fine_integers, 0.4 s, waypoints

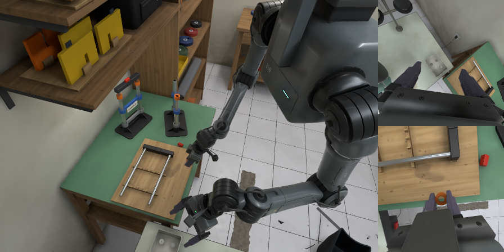R 313 -139 71, 31 -12 -94, -37 -93 0, 28. L 410 270 313, 54 1 -84, 31 -93 19, 94. Base. Camera 473 563 1088, -14 -67 -73, -99 15 5
31322,-13904,7073,29798,-5802,5172,2773,41034,26980,31342,28708,5520,8408,9400,0,0,0

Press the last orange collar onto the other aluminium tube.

26934,-24994,15777,28304,-9684,4903,0,41006,26943,31329,28710,5523,8408,9400,-3,-11,1
